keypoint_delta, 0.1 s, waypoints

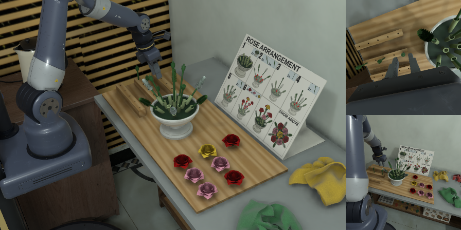R -114 848 1455, 21 97 9, 48 -2 -88, 29. Base. Camera 1841, -4 58 81, 100 6 0

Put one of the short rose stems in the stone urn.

R502525503494500503495502503 B500500500
